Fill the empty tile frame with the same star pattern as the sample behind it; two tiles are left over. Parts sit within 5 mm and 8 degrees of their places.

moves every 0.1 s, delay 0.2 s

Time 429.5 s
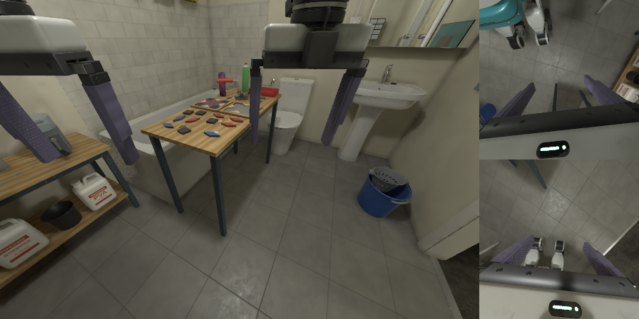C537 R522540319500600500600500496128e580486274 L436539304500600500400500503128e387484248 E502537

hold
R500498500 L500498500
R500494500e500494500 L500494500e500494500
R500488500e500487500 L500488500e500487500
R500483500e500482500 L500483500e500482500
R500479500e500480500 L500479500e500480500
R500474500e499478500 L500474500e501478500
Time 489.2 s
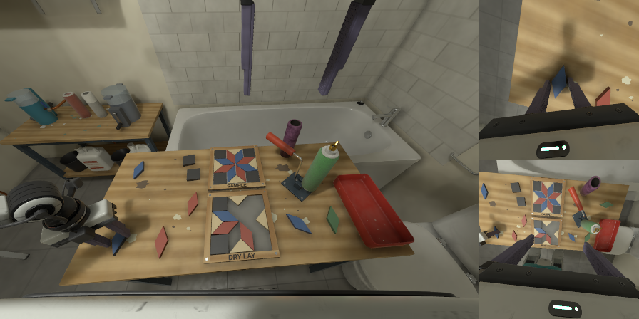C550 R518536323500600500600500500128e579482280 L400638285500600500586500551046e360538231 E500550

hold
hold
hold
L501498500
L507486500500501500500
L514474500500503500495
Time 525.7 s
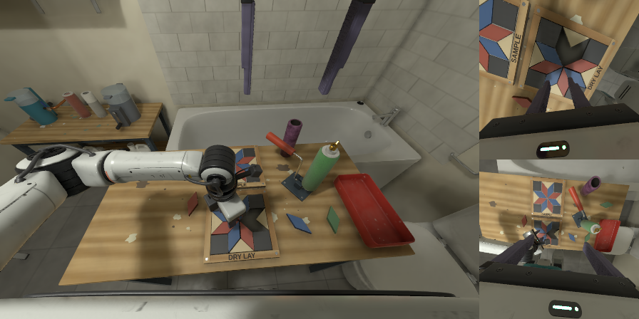C550 R518536323500600500600500500128e580494289 L482626300500600500560500420046e405561292 E500550

L457509523500482500500
L461510520500482501500
L468509517500485501500
L478509512501489500500
L487507507501493500500
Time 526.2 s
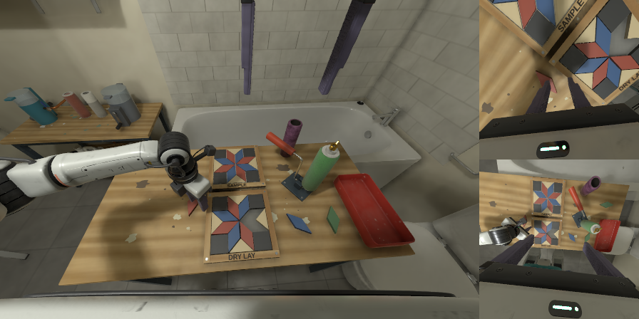C550 R518536323500600500600500500128e580494289 L457631313500600499585500447046e389559282 E500550

hold
hold
hold
L500500500
L500501500
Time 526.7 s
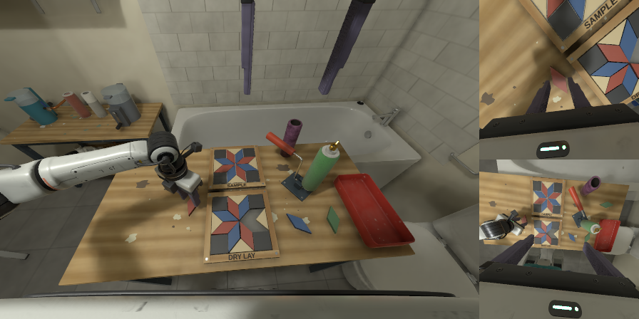C550 R518536323500600500600500500128e580494289 L454633315500600500588500452046e387560281 E500550

L500507500
L500512500
L500511499
L500507499500501500487
L500503500
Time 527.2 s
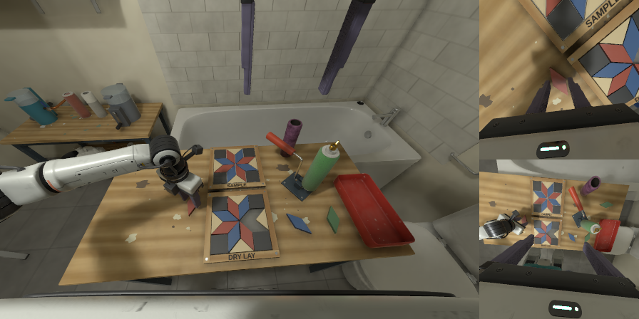C550 R518536323500600500600500500128e580494289 L454637315500600500588500452046e388561280 E500550

L500501501
L500501500
hold
L500501500500500500495
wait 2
L501499500
L506488499500505500500
L513476498500511500500
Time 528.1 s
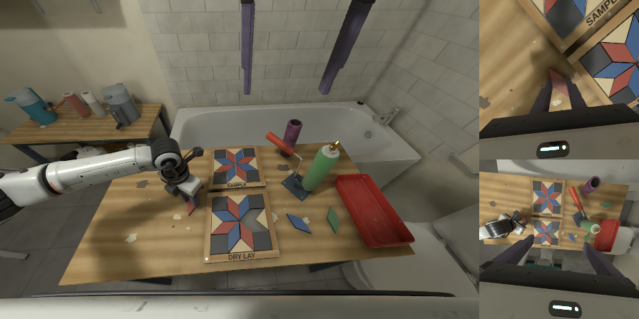C550 R518536323500600500600500500128e580494290 L454637315500600500587500451036e388562280 E500550

L521471496500515501500
L527473494499517500500
L532479493499518500500
L537486492500519500500
L540493492500519500500
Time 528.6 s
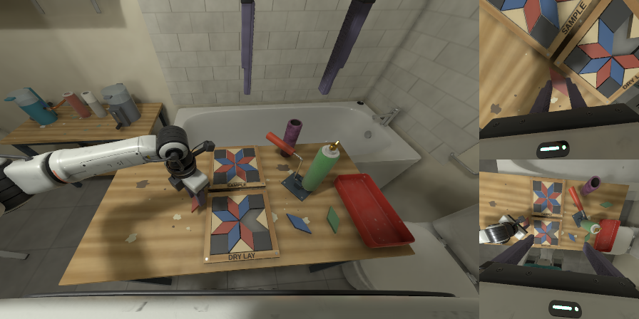C550 R518536323500600500600500500128e580494289 L464625313500600500573500432036e395558288 E500550

L542498492500518500500
L543503491500518500500
L543507491500518499500
L542510491500518499500
L539512492500518499500
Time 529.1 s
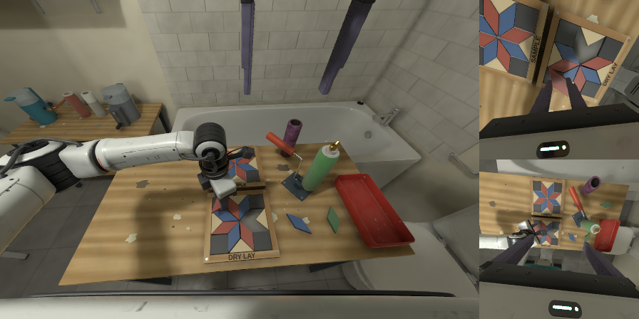C550 R518536323500600500600500500128e580494289 L487623308499600500545500410036e415559297 E500550

L535513493500518499500
L529512494500517499500
L521510496501513500500
L514507497501508499500
L507504498500504499500
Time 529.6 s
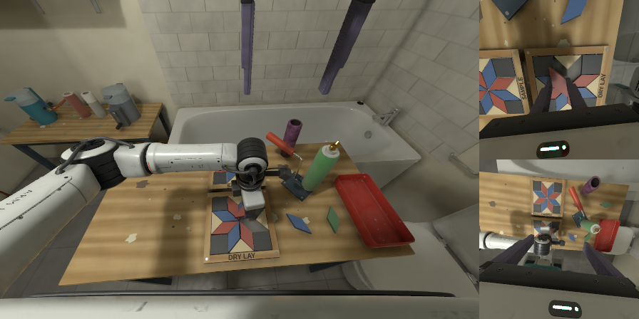C550 R518536323500600500600500500128e580494289 L506630305499600500513500401036e432561299 E500550

hold
hold
hold
L500503501
L500507501
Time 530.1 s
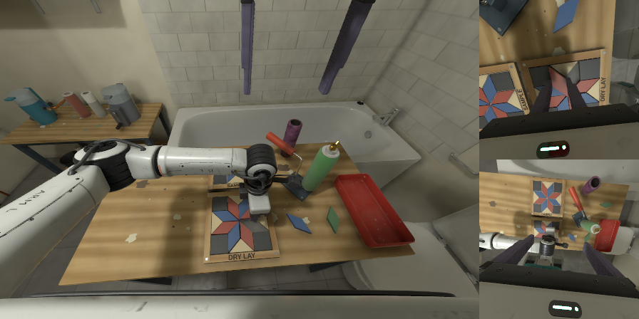C550 R518536323500600500600500500128e580494289 L508632304500600500508500400036e433562299 E500550

L500507500500501500500
L500505499
L500504499
L500504500
hold
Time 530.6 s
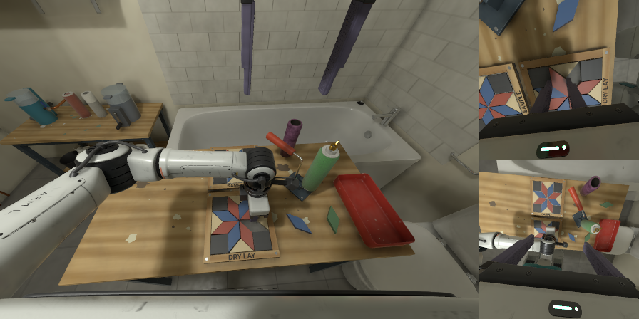C550 R518536323500600500600500500128e580494289 L508635304500600500507500400036e433563299 E500550

hold
hold
L500500500500500501510
R500501500500501500500e501496497 L499499500500500501506
R502504499500505500500e504493494 L496491501
R503508497500509500500e507495494 L489483501
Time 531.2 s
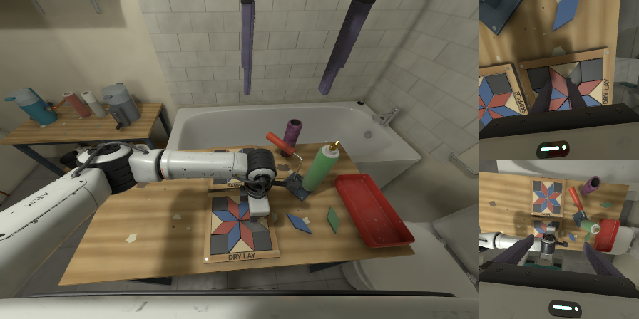C550 R518536323500600500600500500128e580493289 L508635304499600500507500400036e434563299 E500550

R504512496500513500500 L476481502
R505516496500516500460 L462483503
R507520494500517500460 L453485504
R508522493500518500460 L449488504
R509525492500519500500 L447490505
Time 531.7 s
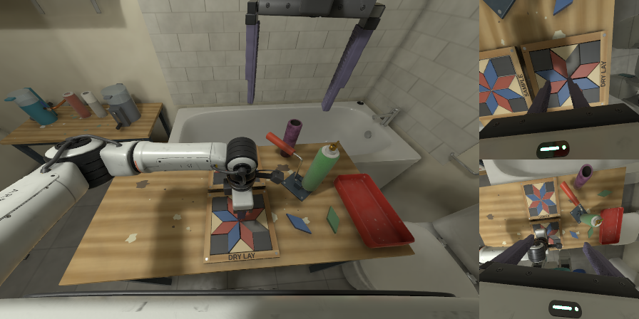C550 R521543321500600500597500475128e586493287 L493626305500600500507500400042e418558298 E500550

R509528492500518500500 L447492504
R510530491499518500460 L447493504
R511532490499518500460e515507495 L447494505
R511534490500518500460 L447495505
R511535490500518500460 L450496504
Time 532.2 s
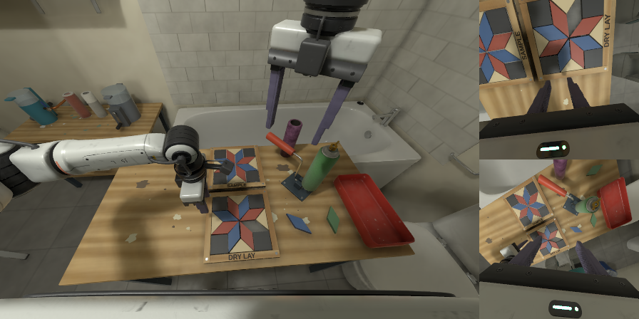C550 R526559316500600500582500443088e594497285 L463622308500600500507500400042e391552287 E500550

R511536490500519500479 L460496503
R511538490500519500500 L472497502
R512539489500518500500e513511497 L485499502
R512540489500518500500e512511497 L495500501
R512540489500518500500e511512498
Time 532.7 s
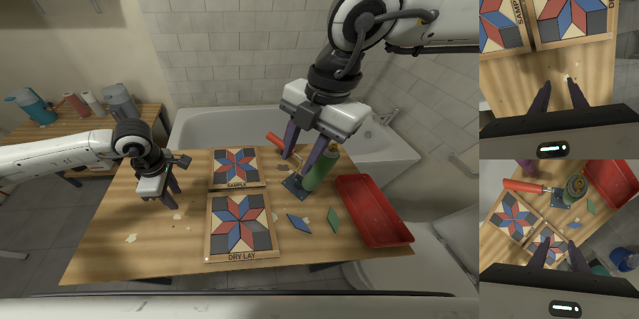C550 R532580310500600500557500418046e602504283 L445620309500600500507500400042e378549275 E500550

R511540489500518500500e510514499
R511540489500519500500e509515500
R511541490500519500500e509515500
R511540490500518500500
R511539490500518500500
